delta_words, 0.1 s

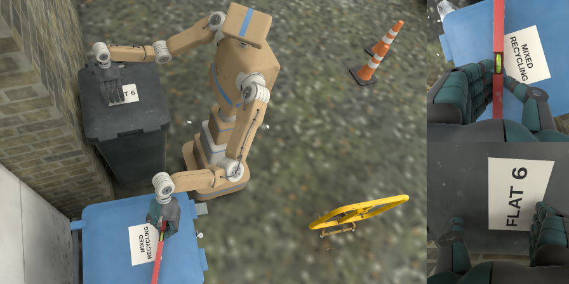R -435 1391 1103, 0 100 0, 32 0 -95, 156, tips 0 -96 181, 43 93 184, 14 93 184, -14 93 184, -43 93 184. L -76 1358 317, 0 92 -38, -100 3 6, 16, tips 0 23 179, 43 -18 183, 14 -18 183, -14 -18 183, -43 -18 183. Camera 2499, 9 87 48, 99 -11 0

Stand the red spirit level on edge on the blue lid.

R right 0 tipaway 0 L left 23 up 2 near 5 tipnear 1 cw 9 close 14t500480492i500510496m500510496r500510496l500511496
